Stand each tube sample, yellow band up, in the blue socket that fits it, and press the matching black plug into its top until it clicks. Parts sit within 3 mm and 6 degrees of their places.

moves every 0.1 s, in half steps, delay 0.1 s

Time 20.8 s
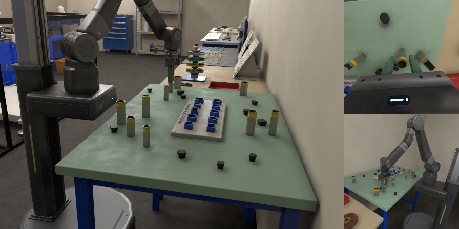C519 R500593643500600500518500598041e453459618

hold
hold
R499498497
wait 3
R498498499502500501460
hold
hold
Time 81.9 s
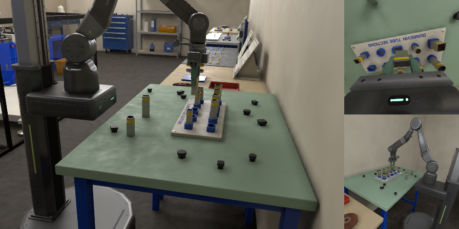C519 R524575550500600501527499596040e461451568

R500546489498490499500
R498524499
hold
R497498501
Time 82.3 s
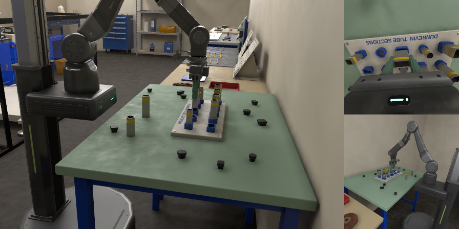C519 R525585546500600500520500598040e469455566

hold
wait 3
R499498502
hold
hold
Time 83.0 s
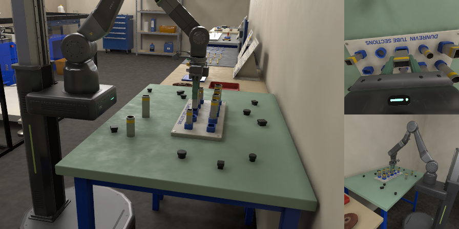C519 R525585546500600500520500598040e469455566

hold
R497506501501500498500
R497514501500500496500
R498516499
R498516499
